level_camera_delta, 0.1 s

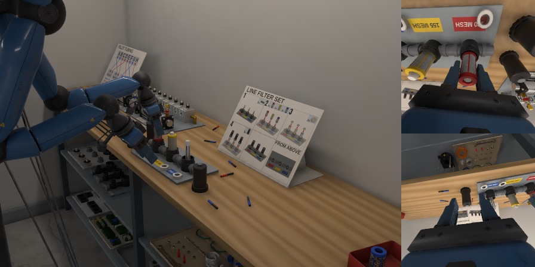R -166 545 1244, 46 82 33, -58 0 81, 49. L -171 607 1645, 26 96 11, -40 0 92, 38. Base. Camera 711, 0 35 94, 100 0 0

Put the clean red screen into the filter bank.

R500500500 L500511500500500500488 B500500500
